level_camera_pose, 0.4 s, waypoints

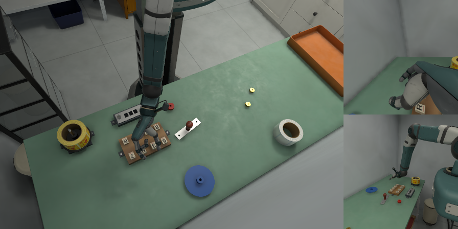R -16 763 240, 45 62 -64, -83 3 -56, 30, tips 15 16 124, 15 79 126, 7 43 74. Camera 890, 7 88 46, 100 -8 0
R496691310545562436417503444030t500500500i500500500m500500500

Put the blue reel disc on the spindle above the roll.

R534705300558562447432501427030i500500499m500500499
